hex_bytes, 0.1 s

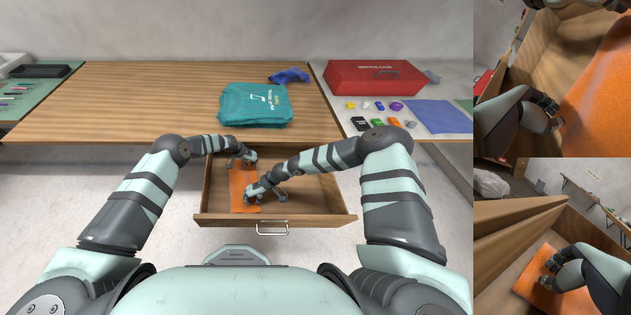R 67 683 237, 0 97 -26, -100 0 0, 17, tips 13 25 105, 18 54 105, 3 54 105, -11 55 102. L 63 682 432, 0 99 13, -100 0 1, 13, tips 13 -27 105, 18 -52 106, 3 -52 105, -10 -51 102. Base. Head 0 55. Camera 1367, 0 82 57, 100 0 0

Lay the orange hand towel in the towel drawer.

80481A7FE800800800BE27FF7EE80080081180080080E8008008148007FF81E7FD800800800CA97FF8108008008008008008008008007F4800800800800800800
